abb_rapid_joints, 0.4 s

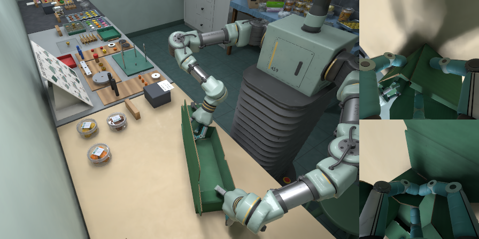R joints 88 29 -115 123 -164 92 115, 487 -115 34, 50 -1 -87, -70 59 -41, 1, tips 0 -6 130, 3 3 130, -14 -2 131. L joints 87 30 -111 51 -74 93 25, 577 204 50, -24 -46 -86, 68 55 -48, 54, tips 0 30 134, 29 -16 136, -36 -21 145. Torso joints 322. Base. Camera 898 381 805, -39 -58 -72, -81 58 -2
T_ROB_R: MoveAbsJ [88.4,29.4,-114.6,123.5,-163.6,91.8,115.2], vmax, fine, tool0;
T_ROB_R: g_MoveTo 1.0;
T_ROB_R: Set_thumb [0.0,-6.3,129.8];
T_ROB_R: Set_index [3.3,3.5,129.8];
T_ROB_R: Set_middle [-14.2,-2.3,131.2];
T_ROB_L: MoveAbsJ [86.9,29.6,-110.7,50.6,-73.9,93.2,24.9], vmax, fine, tool0;
T_ROB_L: g_MoveTo 54.0;
T_ROB_L: Set_thumb [0.0,29.5,134.4];
T_ROB_L: Set_index [29.5,-16.2,136.3];
T_ROB_L: Set_middle [-36.0,-21.5,144.6];
Set_torso [321.7];
Set_base [0.0,0.0,0.0];

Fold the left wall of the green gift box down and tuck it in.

T_ROB_R: MoveAbsJ [87.5,29.6,-115.0,122.7,-163.8,91.1,115.2], vmax, fine, tool0;
T_ROB_R: g_MoveTo 8.7;
T_ROB_R: Set_thumb [0.0,7.7,119.4];
T_ROB_R: Set_index [-13.7,-7.6,111.8];
T_ROB_R: Set_middle [12.9,-7.6,110.3];
T_ROB_L: MoveAbsJ [86.6,28.7,-110.6,49.8,-73.9,93.1,25.1], vmax, fine, tool0;
T_ROB_L: g_MoveTo 5.0;
T_ROB_L: Set_thumb [0.0,12.2,130.3];
T_ROB_L: Set_index [2.2,-0.6,121.4];
T_ROB_L: Set_middle [-2.6,-1.9,124.1];
